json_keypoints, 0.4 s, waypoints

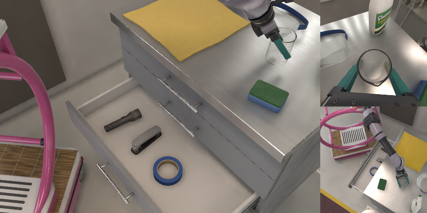R 380 -1031 918, 10 -60 -79, -99 -16 0, 69. Camera -442 -748 1582, 63 8 -77, 11 -99 -1
{"arm": {"points": [367.9, -958.8, 1013.1, 423.6, -1024.0, 918.2, 336.3, -1038.6, 918.3]}}

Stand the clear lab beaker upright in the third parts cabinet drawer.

{"arm": {"points": [361.9, -949.1, 1053.8, 416.2, -1015.0, 959.3, 331.8, -1029.1, 959.4]}}
